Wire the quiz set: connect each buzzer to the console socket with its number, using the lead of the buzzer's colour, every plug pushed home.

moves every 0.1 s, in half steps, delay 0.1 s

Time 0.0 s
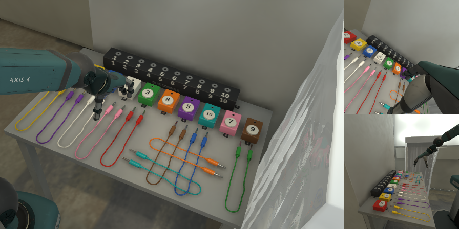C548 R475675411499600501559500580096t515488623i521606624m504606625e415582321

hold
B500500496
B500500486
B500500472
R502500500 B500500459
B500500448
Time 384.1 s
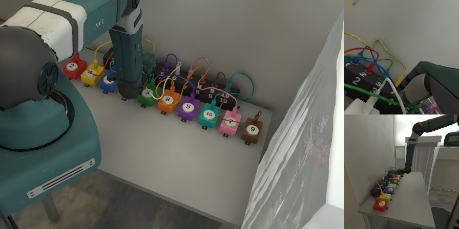C548 R498712492509581558539444573000t516539624i517548624m506543572e479600422

Rm500500497
Rm500500497
Rm500500497
Ri507468482m500500497
R498498498m500500497
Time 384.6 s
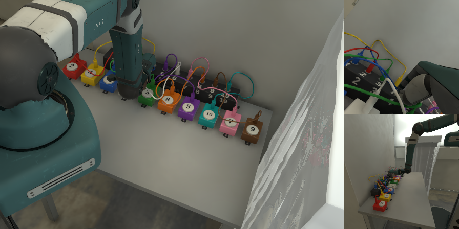C548 R498712492509581558539444573000t516540623i517550625m506543568e479600422

R496494492i507468481m500500497
R491490484t503531485i507468481
R489488481m500501498
R489488481500500500500
R491488482
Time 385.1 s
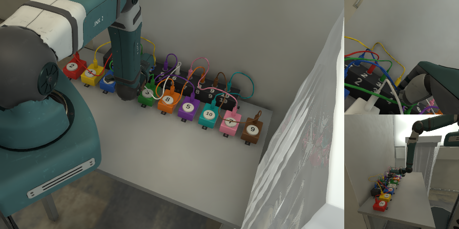C548 R496710489509581558539444573000t516540623i517550625m507544564e479598423

R491492484500500500500m500501499
R496494492
hold
R500500500
hold
Rt503529485i507468481
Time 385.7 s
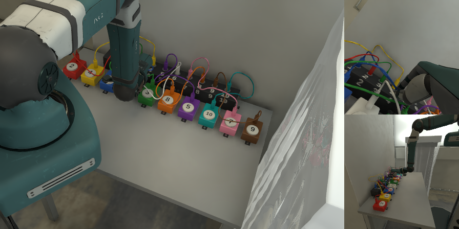C548 R495709486509581558539444573000t516540623i517550625m506545563e479595423

Rt502519491i504480490m500499503
Rt500500499i500500498m500499506
Rt499489501i499513500m500499510
Rt499487502i499515500m500499509
Rt499486502i499514500
Rt500494501i499507500
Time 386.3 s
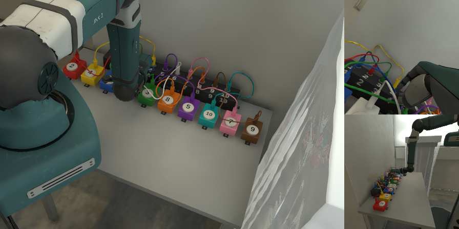C548 R495709486509581558539444573008t515531624i516563625m507543573e479595423

Rt500499500i499501500
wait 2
Ri500499500
hold
R500496498
R502480492
R508466492500504504500
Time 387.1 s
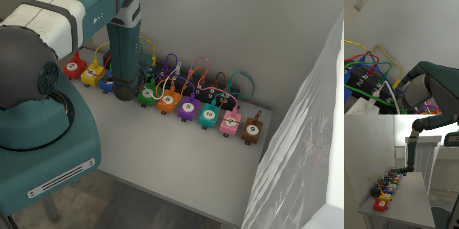C548 R495708486509581558539444573012t515528625i515566625m507543574e479595423

R518468505501512522500
R529476521500518540500
R531482526501524550500
R529490525501526552500
R527492523501526552500
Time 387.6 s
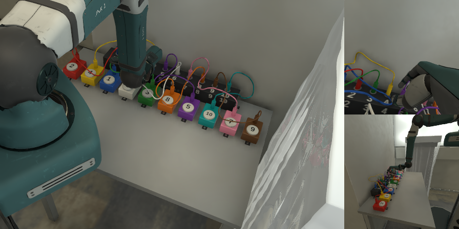C548 R500701490492581558565459565012t515528625i515566625m507543574e482586423

R525492525501528550500
R525496527500528548500
R521504529500526546500
R512516535502520534500
R502526538501510520500
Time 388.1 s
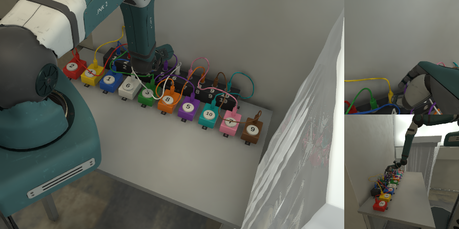C548 R504701498472572563589494545012t515528625i515566625m507543574e484583422

R498528532
R495522522500500502500
R497512510
hold
hold
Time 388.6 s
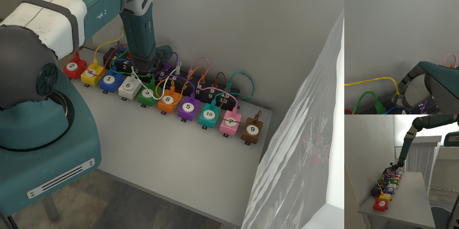C548 R504706504469570564590500543012t515528625i515566625m506543574e482591422

hold
Rt500503500i500498500
Rt500505500i500495500
Rt500505500
Rt500505500i501495500
Rt500505500i501495500
Rt500505500i501495500
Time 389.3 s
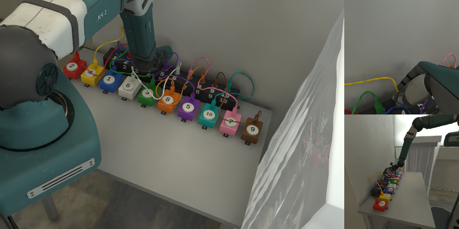C548 R504706504469570564590500543003t515534625i516560625m506543574e482591422

Rt500505500i501495500
Rt500505500i500495500
Rt500500499i500495500
Rt500505499i500496499
Rt501511497i502490497m500500498
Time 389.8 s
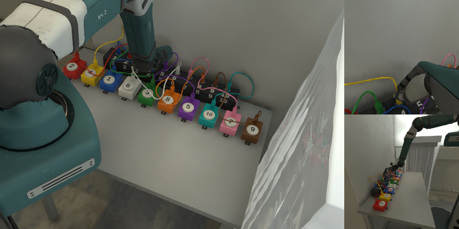C548 R504706504469570564590500543000t515537625i516555626m506543574e482591422

Rt501516495i502486494m500500497
Rt501516494m500500497
Ri503485494m500500497
Rt501515495m500500497
R498506500m500500497
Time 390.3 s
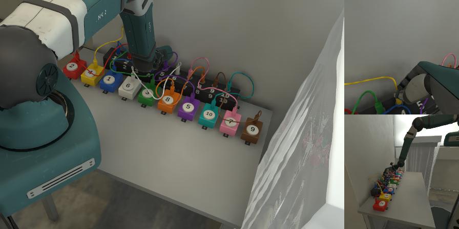C548 R504706504469570564590500543000t515539624i516555626m506543571e482591422

R496512500m500500497
R496516500498500500500
R498520500m500500497
R498524498
R498526498m500500497
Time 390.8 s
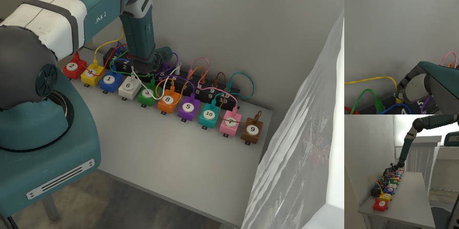C548 R503707504469570564590500543000t516539625i518555626m506543566e482592422

R498526498
R498526498
R498526498m500501498
hold
hold
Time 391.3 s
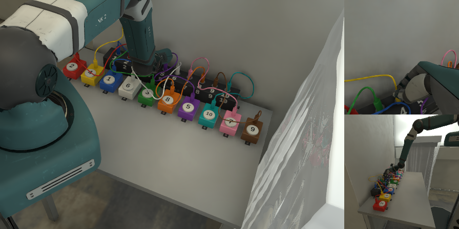C548 R504709504469570565590499543000t518539625i518555626m506544563e482594422

hold
R498512500t498514495i501486495
R498504500t498503498i500497498m500500504
R498504500t497485500i498514500m500498507
R500502498t498477500i498523500m500499509
R503490486500502500500t498474500i498524499m500500505
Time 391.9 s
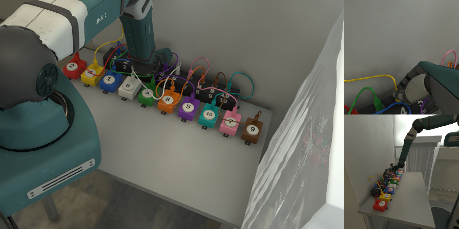C548 R503709504469570564590500543000t517537624i517557626m506544566e482593422

R509472474t499485500i499515499m500500504
R512454457500504500500t500494499i500505499m500501506
R507444444498504498500m500500504
R494436430492496492500m500501501
R476434423483488485500m500500499
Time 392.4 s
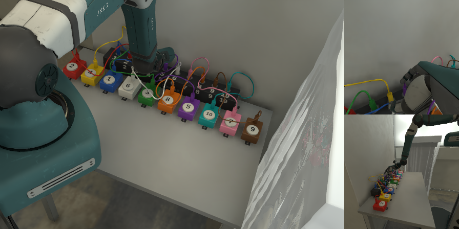C548 R505700495471571564591500541033t515514624i515580625m506543575e484582421

R454446422477476479500i500499500
R434464427473466473500
R421488438473460471500
R413506444471454473500
R407516449473452473500
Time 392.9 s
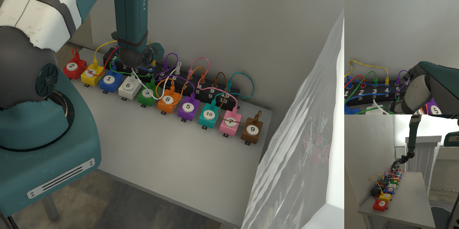C548 R493689474476587542578492562033t515514624i515579625m506543574e481560419

R408520453475452475500
R418518458481458479500
R428516462485466485500
R442514469490474491500
R457510478494482494500
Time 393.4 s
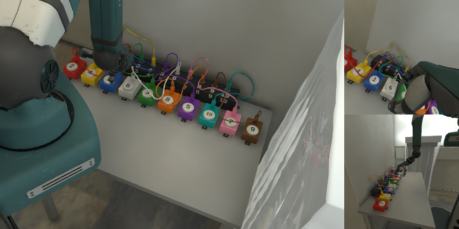C548 R473694460484598516547493588033t515514624i515579625m506543574e470557421

R475504489496490498500
R490502497
R496500500500500500500
hold
hold
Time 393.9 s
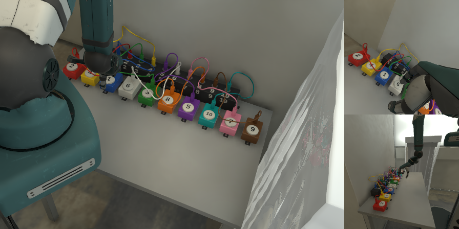C548 R467695457486598511539495592033t515514624i515579625m506543574e466557422

R500500500
hold
hold
hold
hold
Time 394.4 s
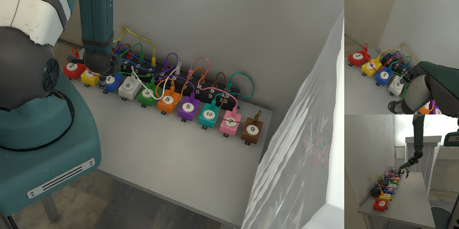C548 R467695457486598511539495592033t515514624i515579625m506543574e466557422

hold
hold
hold
hold
hold
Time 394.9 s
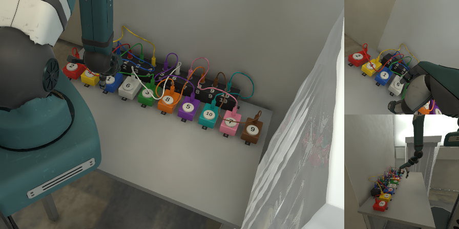C548 R467695457486598511539495592033t515514624i515579625m506543574e466557422

done
